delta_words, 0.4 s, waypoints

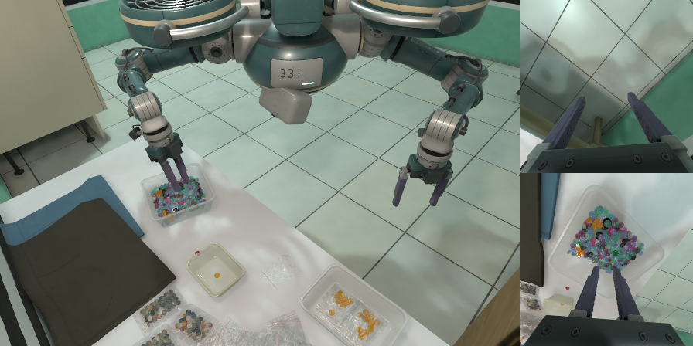R -242 609 635, 16 98 -9, 51 0 86, 26. L 356 636 567, 0 100 0, 100 0 -4, 80. Camera 692, -4 68 74, 100 5 0

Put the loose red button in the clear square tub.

R right 40 up 7 near 123 tipaway 4 cw 8 tipleft 6 L right 0
